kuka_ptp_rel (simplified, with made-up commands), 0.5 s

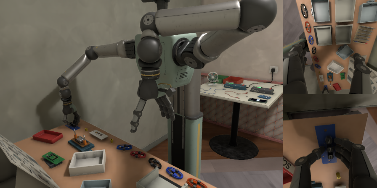R joints 84 72 -121 79 -57 4 -89, 417 -573 24, -6 -1 -100, -99 -14 6, 25, tips 0 -22 144, 23 20 146, 0 20 146, -23 20 146. L joints 142 60 -127 127 -84 23 -30, 414 322 349, 1 1 -100, 100 0 1, 126, tips 0 76 145, 23 -74 147, 0 -74 147, -23 -74 147. Torso joints 814. Base. Camera 812 806 645, -57 -77 -30, -79 61 -5

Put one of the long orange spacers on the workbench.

R: PTP_REL {A1 4.51, A2 3.00, A3 1.72, A4 3.47, A5 -5.93, A6 -1.27, A7 -0.46}
R: GRIP(29.7)
R: SET_index({index_x 0.0, index_y 1.0, index_z 0.1})
R: SET_ring({ring_x 0.0, ring_y 1.0, ring_z 0.0})
L: PTP_REL {A1 0.03, A2 0.06, A3 -0.01, A4 0.05, A5 -0.02, A6 -0.01, A7 -0.01}
